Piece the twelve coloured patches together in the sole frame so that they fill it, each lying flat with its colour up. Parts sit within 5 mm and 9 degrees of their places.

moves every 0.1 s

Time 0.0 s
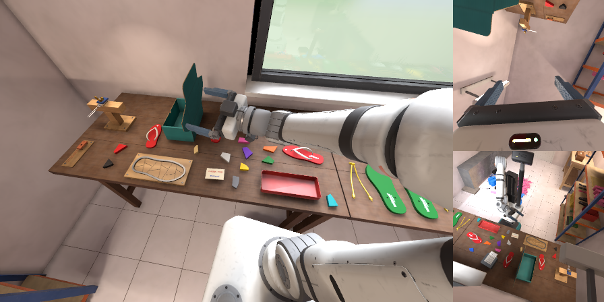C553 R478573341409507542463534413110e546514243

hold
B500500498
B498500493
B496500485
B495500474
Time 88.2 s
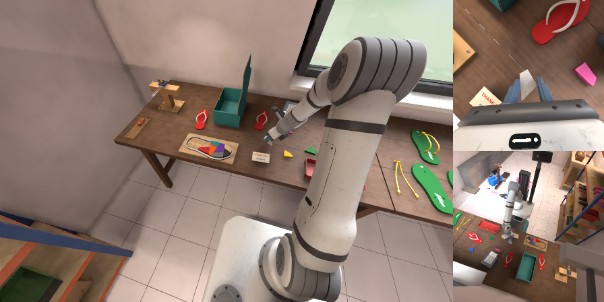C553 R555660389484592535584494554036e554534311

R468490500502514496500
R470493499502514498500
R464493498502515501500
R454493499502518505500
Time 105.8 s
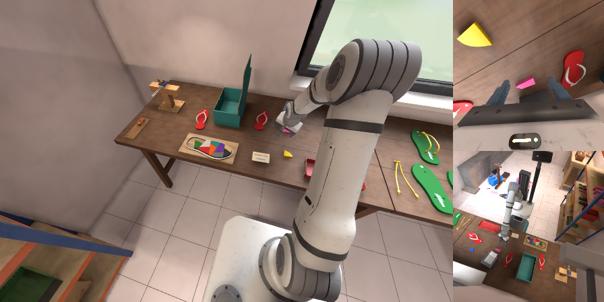C553 R578657401513591540419487558080e556535313

R534506536498486487500
R525505529499489490500
R518505522500492492500
R510505513500495495500
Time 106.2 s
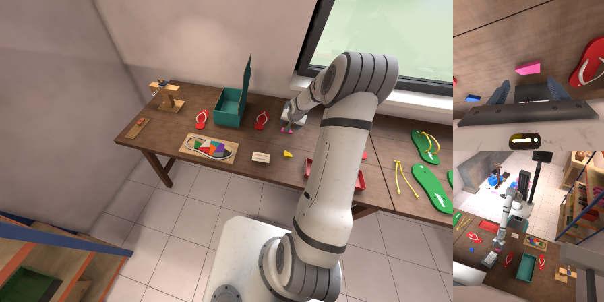C553 R588660412519589540411499545080e560543321

R505505507
R502502503500499499500
R500501501
hold
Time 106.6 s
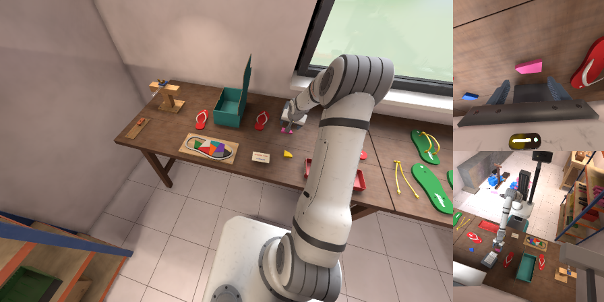C553 R589661413520589541410500544080e561545323

hold
hold
R499507499
R498514499500500500496
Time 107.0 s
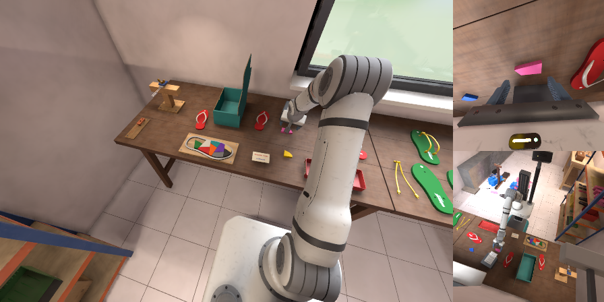C553 R588662413520589541410500544080e561545323

R498518499500499500500
R499516499500499500493
R500512499
R500507500
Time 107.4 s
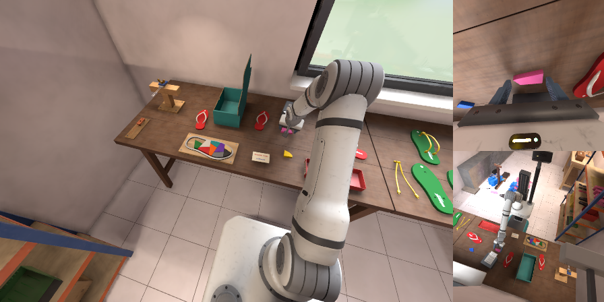C553 R588669413520589541410500543073e561549326

hold
R500501500
hold
R500500500500500500476
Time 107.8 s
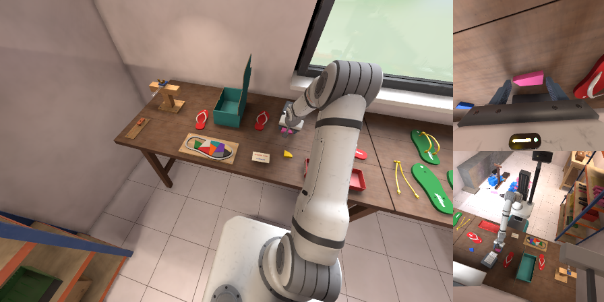C553 R588669413520589541410500543073e561549326

hold
hold
hold
hold
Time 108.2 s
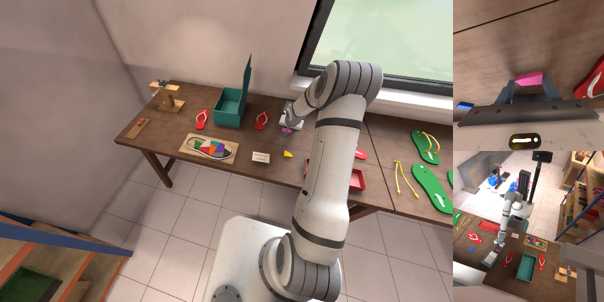C553 R588669413520589541410500543056e561549326

hold
hold
hold
hold
R500497500
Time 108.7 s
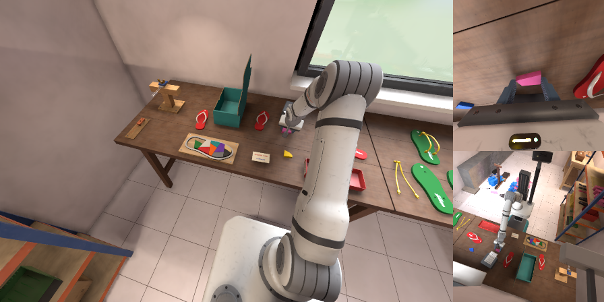C553 R588669413520589541410500543052e561549326

R500493499
R497486498501502502500
R492481496502506504500
R483479492503512508500
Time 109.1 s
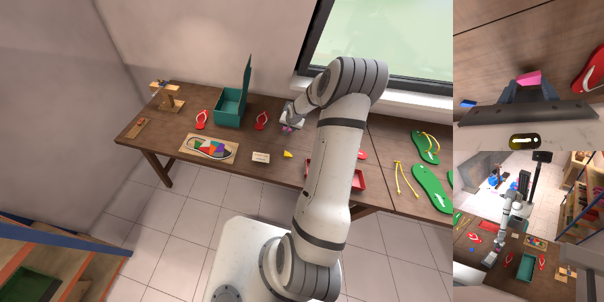C553 R586664412519589541411497546052e560546324

R474481487504518512500
R466483483505524516500
R460486481505528518500
R457490480505529519500
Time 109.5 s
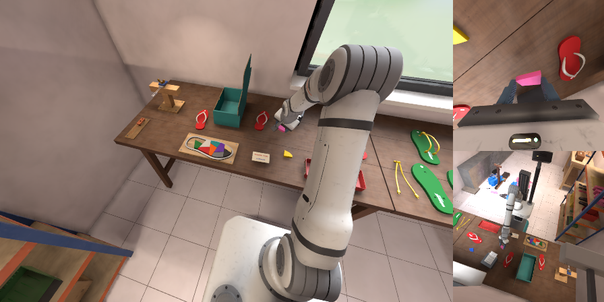C553 R573657406513590542433477571052e555538316

R456493480504529520500
R456495480503530520500
R456496480502530520500
R455497481501529520500
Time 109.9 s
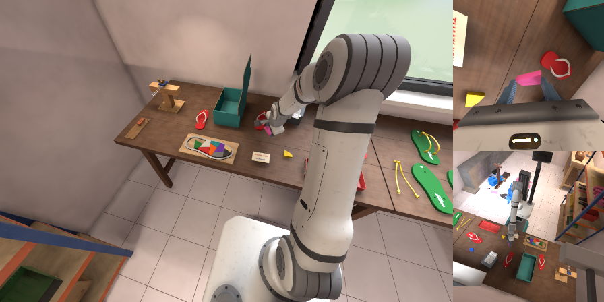C553 R555655398506590543478459589052e547532310

R455498481500529520500
R455499480499530520500
R454499480499530520500
R454499481498530520500
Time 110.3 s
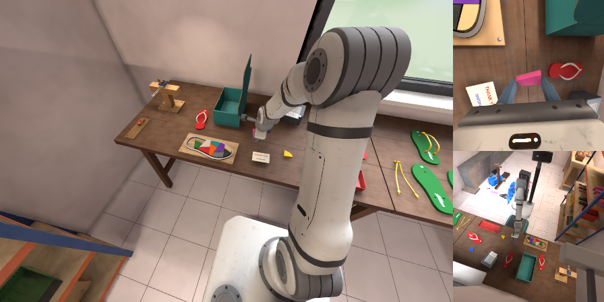C553 R536654390498591542528460587052e541529305

R453499482496529520500
R452499484494529519500
R452499486492529519500
R452499491490529518500
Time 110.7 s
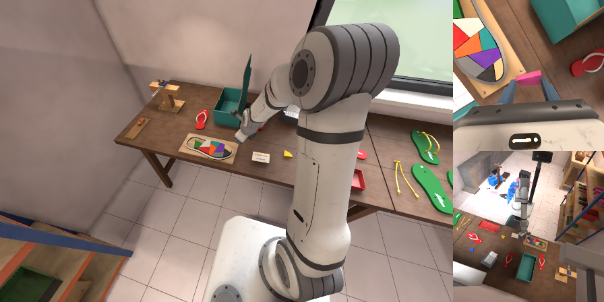C553 R516654383490592538570480568052e534528302

R453499495487529517500
R454500499484529515500
R455500501482528514500
R456500503480528512500
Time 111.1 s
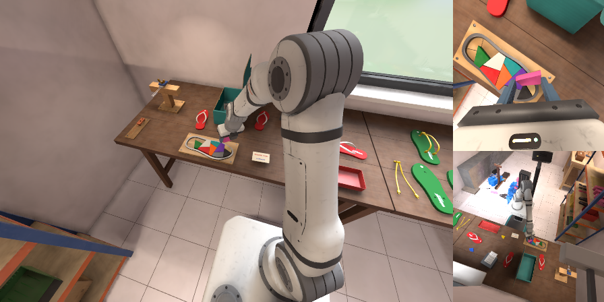C553 R497654382482595524594509534052e527531306

R457500504478528509500
R459501506477528506500
R461502508476527504500
R463503510474526502500
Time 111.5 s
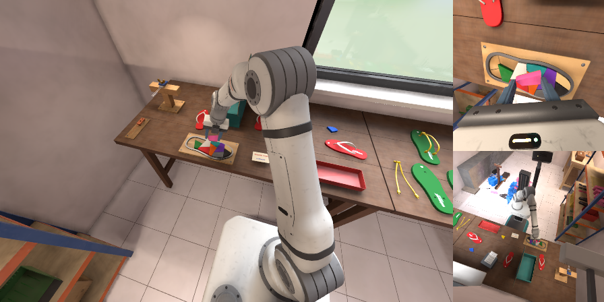C553 R480654385478597500597522489052e520540315

R465504513473525500500
R470507514475522498500
R475509514478518497500
R481510511483513497500
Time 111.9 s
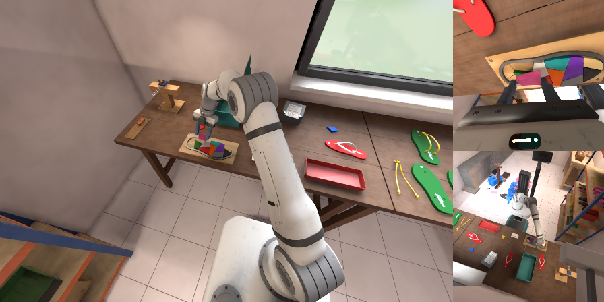C553 R467657390475593473588509453052e512559329

R487510508487510498500
R492507505492506499500
R496504503496503499500
R498502502
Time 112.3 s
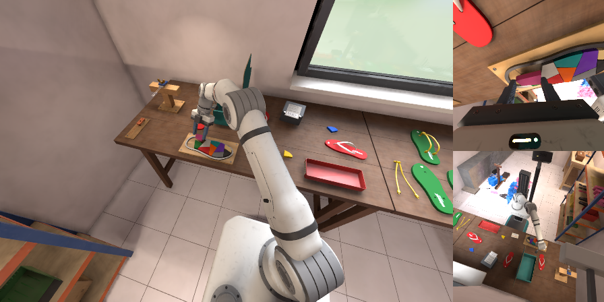C553 R463660393475589463583500444052e510570335

hold
R500500500
hold
hold
R500503500500501500500
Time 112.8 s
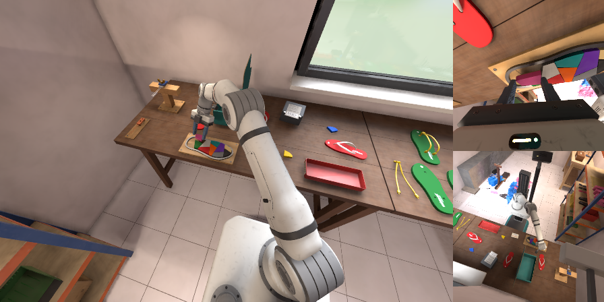C553 R463660393475589463583500443052e510570335

R500507500
R500508500500501500500
R500507500
R500505500
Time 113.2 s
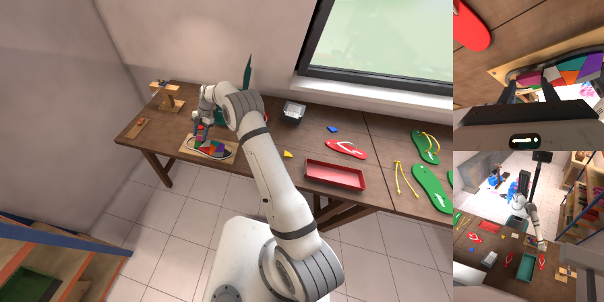C553 R463663393474589463582500442052e510572336

R500504499
R500503499
hold
R500501500
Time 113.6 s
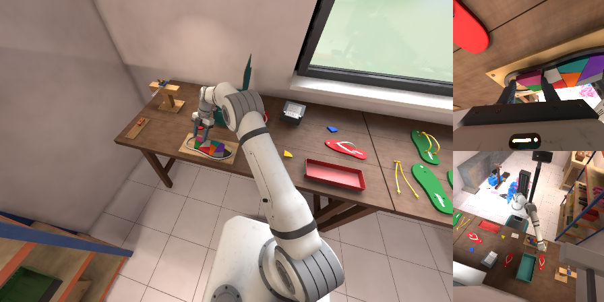C553 R463665393474589463582500442052e509572336

R500500500500500500518
hold
hold
hold
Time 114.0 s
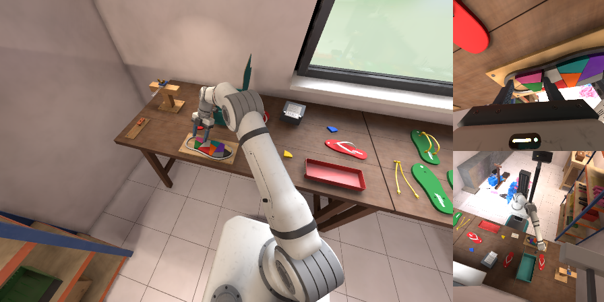C553 R463665393474589463582500442067e509572336

hold
hold
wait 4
R500494500
R501488499
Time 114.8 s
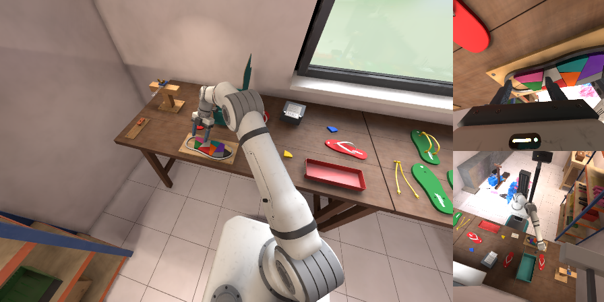C553 R463663393474589463582500442070e510572336

R507482497505499501500
R516480495511499501485
R529480492518498502500
R539483490523497501500
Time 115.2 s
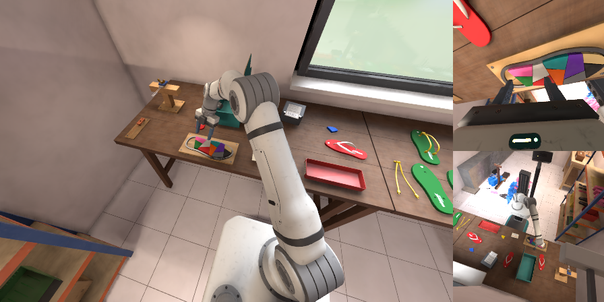C553 R471656390473594480583512445061e514557329

R548486488526496499500
R553488487526495498500
R558490487525495496500
R561492487523495493500
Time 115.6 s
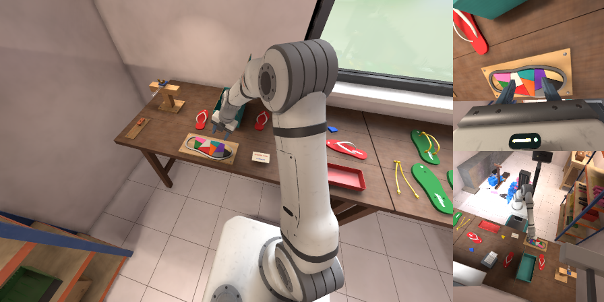C553 R494651385477596514587527459055e526535311

R563493488519496491500
R564494490516496490500
R566495492513496490500
R567496492511497489500
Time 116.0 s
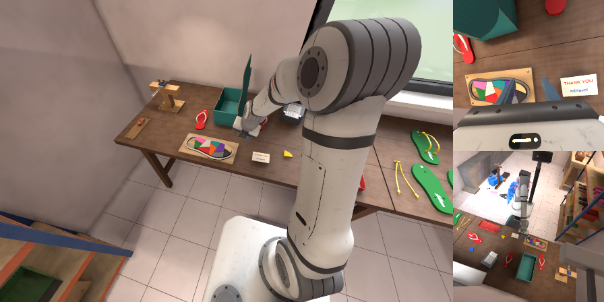C553 R521648381488593534593523470055e536526299

R567497494508497489500
R567498496505497489500
R568499499503498489500
R569499501502498490500
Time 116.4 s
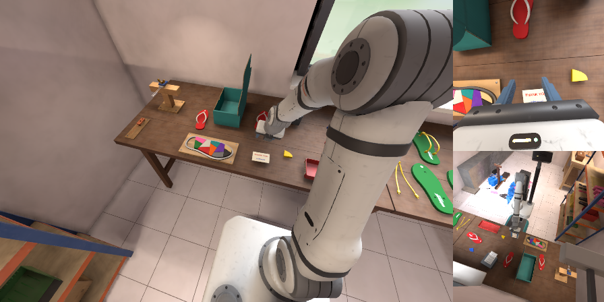C553 R548647379500591541596511475055e545523294

R569500504500497490500
R569501506499497491500
R568502509498496492500
R567502511498496492500
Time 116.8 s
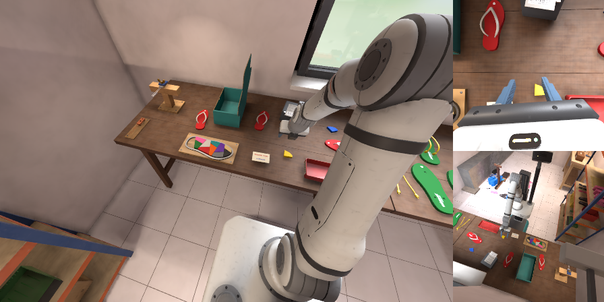C553 R576647381509591541598499481055e554524296

R567503514498495493500
R566503516498494494500
R565504518497493496500
R562504520497491497500
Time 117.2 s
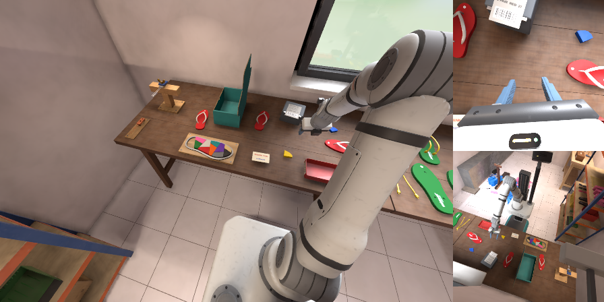C553 R603648388512592539599491491055e566530302

R560505523498490498500
R560505525499489500500
R558507527500489501500
R556507529501488502500
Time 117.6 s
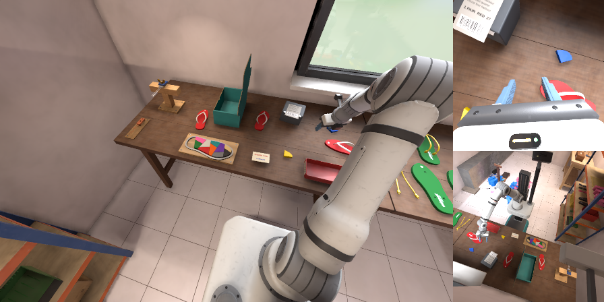C553 R628651398505592539599492507055e581541311

R554509531502487503500
R552510531503486505500
R547512530504487505500
R539512527505489505500
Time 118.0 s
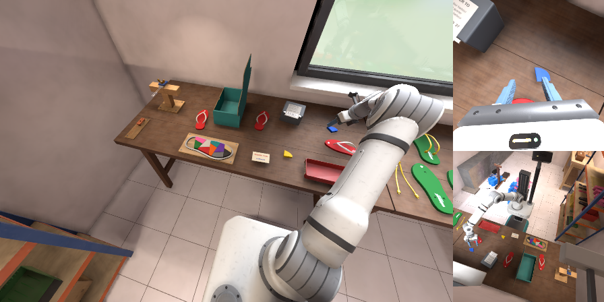C553 R648655410491591542597498526055e597562319

R528512521504492504500
R520512515503494502500
R511509509503497501500
R505506505
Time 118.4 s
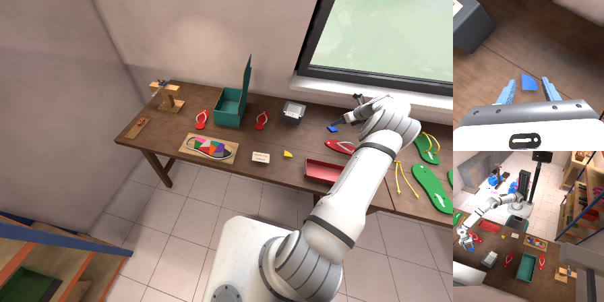C553 R656660416484588544594500533055e606579323

R501503502501500500500
R500501500
hold
hold
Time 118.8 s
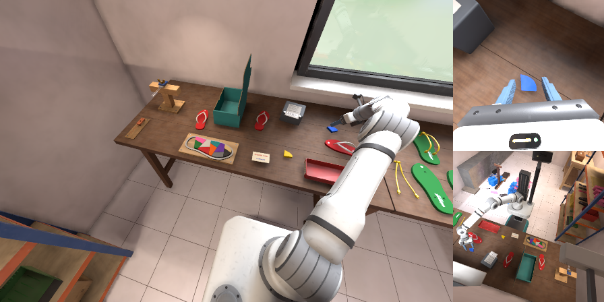C553 R656660416485588545594500533055e606580323

hold
R500507499
R500515499500500500497
R500520499
R500518499
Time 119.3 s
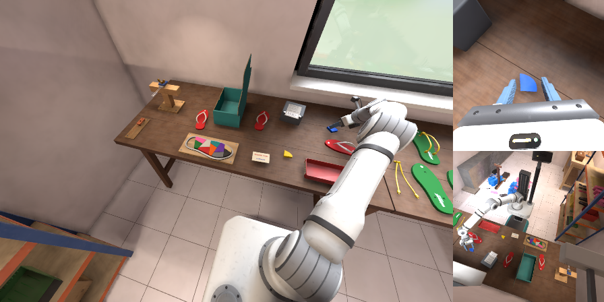C553 R656666416485588544594500533052e607582324

R499512499500500500496
R500506500
R500503500
hold
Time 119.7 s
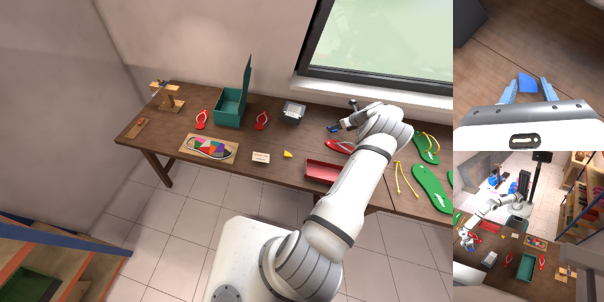C553 R656669416485588544594500533048e607584324

hold
hold
R500499500500501500482
hold
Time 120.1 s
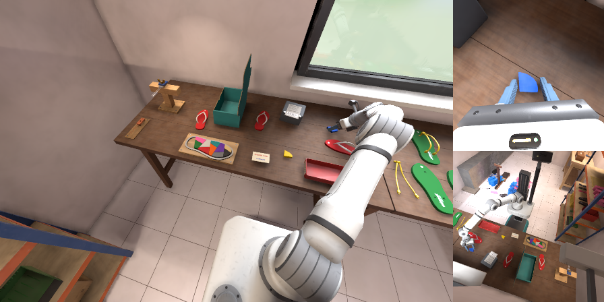C553 R656669416485588545595500532048e607584324

R500500500500500500500
R500500500
hold
hold
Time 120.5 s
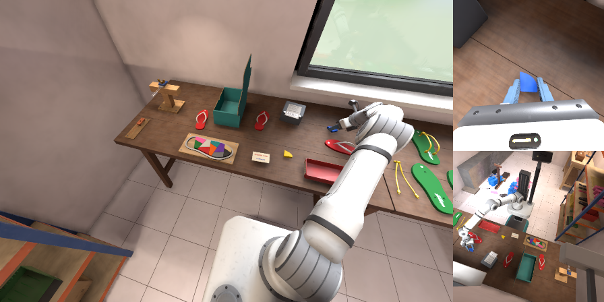C553 R656669416485588544595500532035e607584324

hold
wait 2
R500497500
R500492500
R499484499
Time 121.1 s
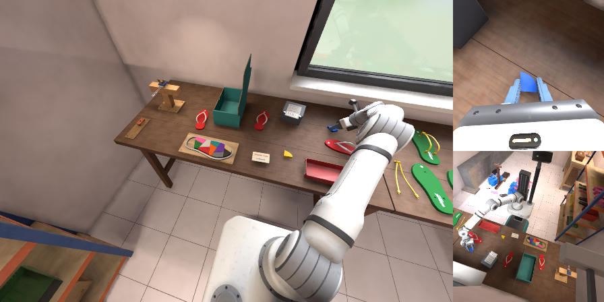C553 R656668416485588544595500532033e607584324

R496476497500500499500
R487470491499500496500
R476468483499499492500
R463469475498498489500
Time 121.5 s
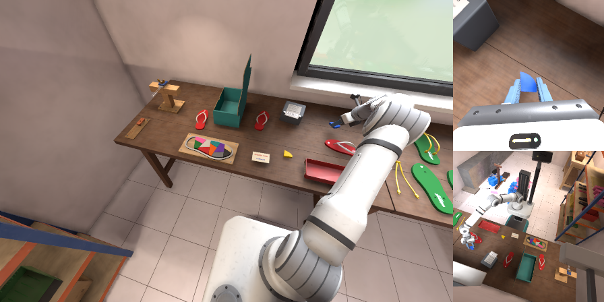C553 R651657412490589544594495533032e601568321

R454473470498497487500
R448478469498497487500
R446482468498496488500
R444486470497495489500
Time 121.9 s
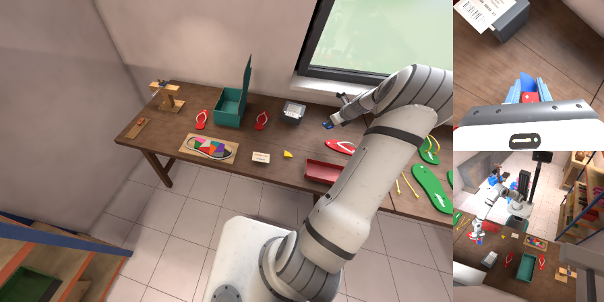C553 R630647400505591542590478537032e584543311

R442489471497493491500
R440491474498492492500
R439492475498491493500
R438493478498490494500
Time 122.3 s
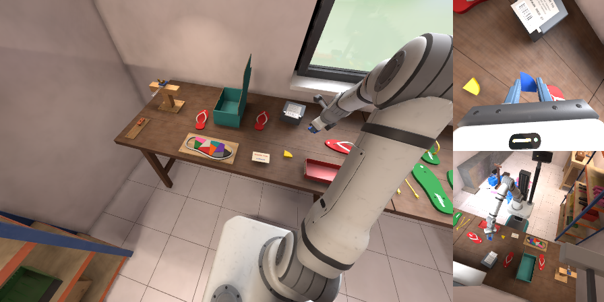C553 R606643389512591540582468547032e568530301

R437494481498489495500
R436495483499488497500
R435496485499487498500
R434497487499486498500
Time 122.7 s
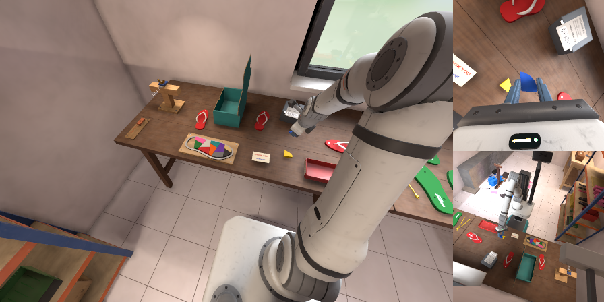C553 R579641382510591541571464561032e555523293

R433498490499485499500
R432499493499483500500
R432500495499483500500
R432501497499483501500
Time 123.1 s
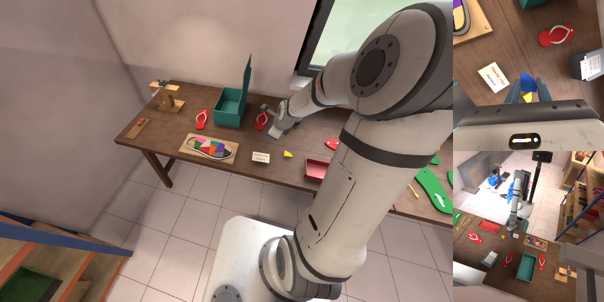C553 R551640378503591541555464576032e546521289

R431501500499483502500
R431502502499483502500
R431504505499482503500
R431505507498483504500
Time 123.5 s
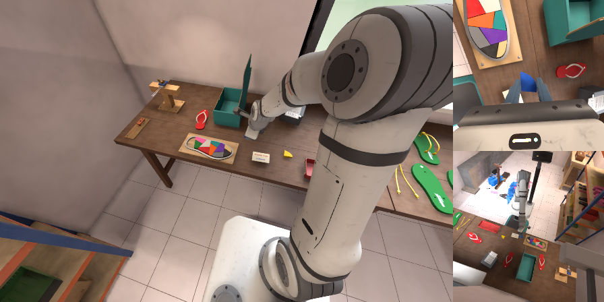C553 R523641379491591540535466587032e538522290

R431506509496483505500
R431507510495484506500
R431508512494484507500
R432509514493485508500
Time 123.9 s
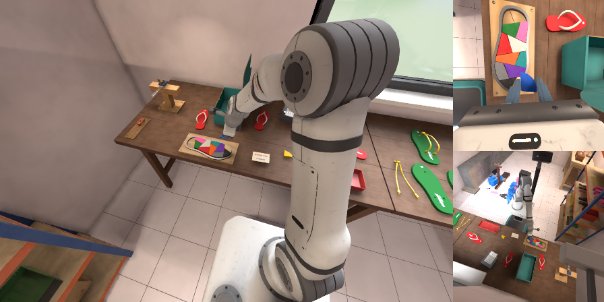C553 R494644382477593530516473595032e529527299

R433511516492486509500
R435514517490486509500
R437516517489487510500
R444518516489489509500
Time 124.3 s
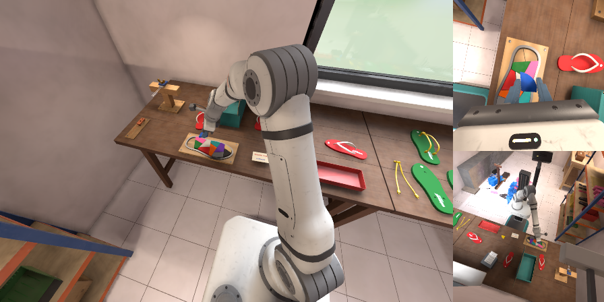C553 R468650389462592511500488599032e518539313

R453520514490491508500
R467520512492494506500
R479519509494496505500
R489514505
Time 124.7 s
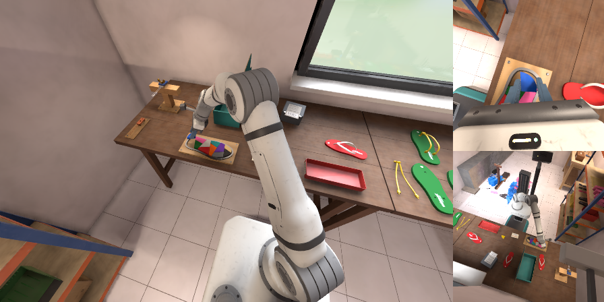C553 R453658393455589496490499600032e511553325

R495510502
R499504500500500501500
R500501500
hold
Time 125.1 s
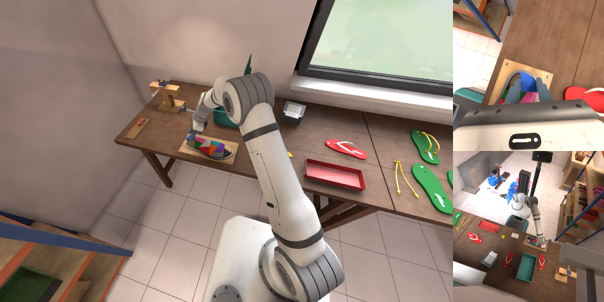C553 R452660394453588495490500599032e510556326

hold
hold
R501503500500501500500
R501506500
R501507500500501500500
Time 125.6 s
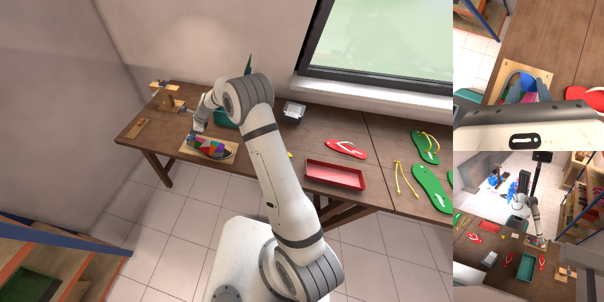C553 R452662394453588496491500600032e510556327

R501507500500500500500
R501506500500499500500
R501506500
R501506500
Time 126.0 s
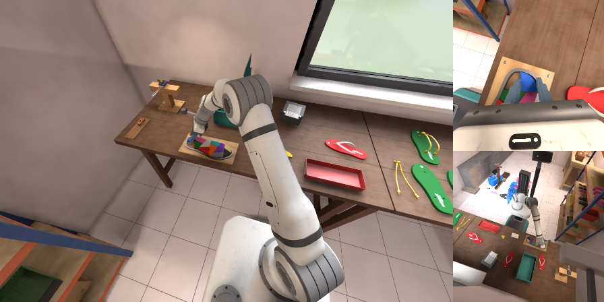C553 R452664394453588495490500599033e510558328

R500505500500501500500
R500503500
hold
R500500500
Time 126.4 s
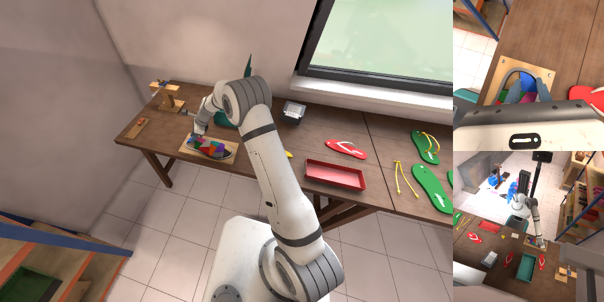C553 R452666394453588496491500600032e510558328

R500500500500500500513
hold
hold
hold
hold
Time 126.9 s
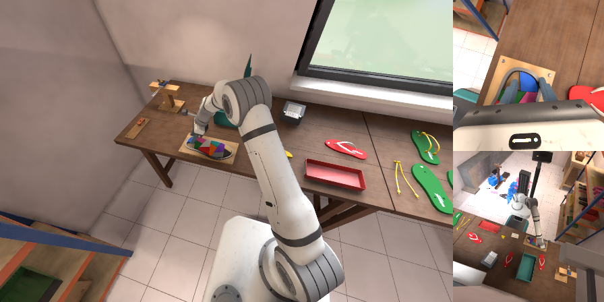C553 R452666394453588496491500600045e510558328

hold
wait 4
R500494500
R502488500501500499500
R510483499505502497500
